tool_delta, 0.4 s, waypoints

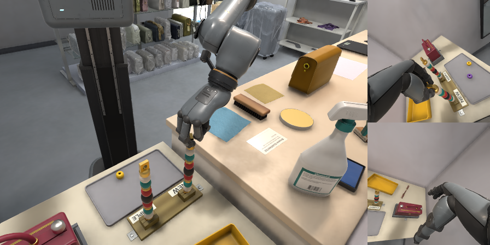R -323 55 361, 0 100 0, 24 0 -97, 96, tips 17 -13 122, 29 106 123, 6 107 125, -18 107 121. L 37 361 414, 1 100 2, 73 -2 68, 9, tips 17 -34 123, 25 -60 125, 6 -60 124, -14 -43 56. Base. Camera 606, 3 61 79, 100 -4 0

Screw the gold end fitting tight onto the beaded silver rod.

R499500500 L502499500501501429519t500509500i501491500m500490501r500502508
